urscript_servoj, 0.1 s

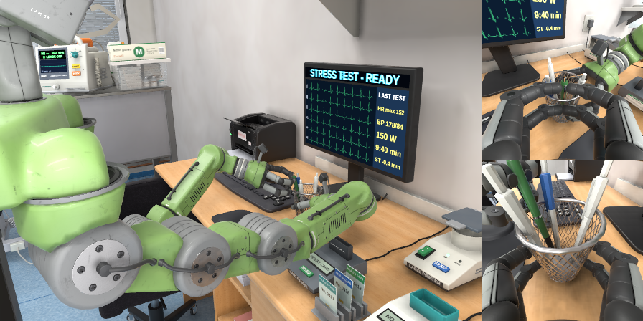R joints -16 65 -3 32 85 -88 40, 703 193 45, 8 88 -47, 100 -8 0, 72, tips 18 -45 147, 18 43 146, -18 41 147, -18 -43 147. L joints 21 -6 64 66 79 -88 72, 669 222 123, 79 -51 -33, -54 -84 1, 4, tips 18 12 131, 18 -9 131, -18 -6 130, -18 6 130. Torso joints 499. Camera 87 -686 544, 40 87 -30, 90 -43 -5
servoj([-0.2731, 1.1327, -0.0479, 0.5648, 1.4884, -1.5379, 0.6895]) # right
rq_move(110) # right
set_thumb([0.018, -0.045, 0.147]) # right
set_index([0.018, 0.043, 0.146]) # right
set_middle([-0.018, 0.041, 0.147]) # right
set_ring([-0.018, -0.043, 0.147]) # right
servoj([0.3747, -0.1127, 1.1247, 1.1466, 1.3736, -1.5399, 1.2534]) # left
rq_move(247) # left
set_thumb([0.018, 0.012, 0.131]) # left
set_index([0.018, -0.009, 0.131]) # left
set_middle([-0.018, -0.006, 0.130]) # left
set_ring([-0.018, 0.006, 0.130]) # left
set_torso([0.499])

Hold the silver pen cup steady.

rq_move(140) # right
set_thumb([0.018, -0.036, 0.146]) # right
set_index([0.018, 0.029, 0.145]) # right
set_middle([-0.018, 0.027, 0.145]) # right
set_ring([-0.018, -0.029, 0.145]) # right
servoj([0.3675, -0.1386, 1.1163, 1.1707, 1.3437, -1.4933, 1.2435]) # left
rq_move(255) # left
set_thumb([0.018, 0.005, 0.128]) # left
set_index([0.018, 0.001, 0.125]) # left
set_middle([-0.018, 0.002, 0.126]) # left
set_ring([-0.018, -0.002, 0.126]) # left
